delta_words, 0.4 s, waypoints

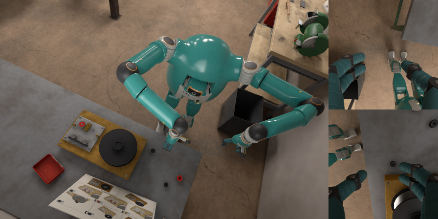R 158 901 258, 0 100 1, -40 1 -92, 55, tips 0 -37 145, 12 35 147, -12 35 147. L 489 888 236, -1 100 -1, -97 0 25, 62, tips 0 40 146, 12 -39 146, -12 -39 147. Base. Camera 1103, 13 89 43, 99 -14 0

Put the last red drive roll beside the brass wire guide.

R right 10 down 143 near 4 tipaway 0 open 1t500500500i500500500m500500500 L right 0 open 1t500500500i500500500m500499500
